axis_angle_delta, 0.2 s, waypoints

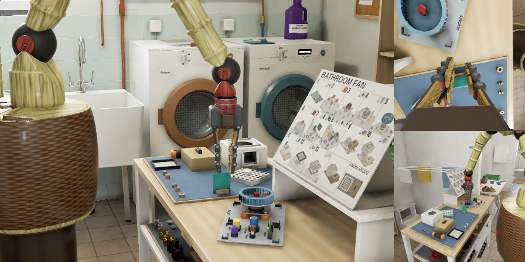R 414 -431 118, 0 -1 -100, -86 51 0, 22. Base. Camera -640 -1631 616, 60 76 -24, 78 -62 0

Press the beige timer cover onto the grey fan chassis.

position: 4.6 9.4 0.1; rotation: 0.16 -0.12 0.98 2.8
base: 0.0 -0.1 0.0
